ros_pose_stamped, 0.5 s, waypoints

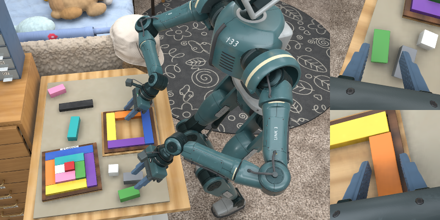R 472 -80 39, 61 -11 -78, -18 -98 0, 45. L 527 271 104, 64 -6 -77, -10 -100 0, 47. Base. Camera 638 885 1163, -21 -62 -75, -95 32 0
right_pose: {position: {x: 0.4720, y: -0.0799, z: 0.0387}, orientation: {x: 0.940, y: -0.087, z: 0.329, w: 0.029}}
right_gripper: {position: 0.0450}
left_pose: {position: {x: 0.5270, y: 0.2710, z: 0.1036}, orientation: {x: 0.939, y: -0.045, z: 0.340, w: 0.016}}
left_gripper: {position: 0.0471}
base: {forward: 0.0000, left: 0.0000, turn_left: 0.000}

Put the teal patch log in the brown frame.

right_pose: {position: {x: 0.4829, y: -0.0791, z: 0.0665}, orientation: {x: 0.942, y: -0.062, z: 0.330, w: 0.019}}
right_gripper: {position: 0.0741}
left_pose: {position: {x: 0.5270, y: 0.2711, z: 0.1035}, orientation: {x: 0.939, y: -0.045, z: 0.340, w: 0.016}}
base: {forward: -0.0002, left: 0.0001, turn_left: 0.000}
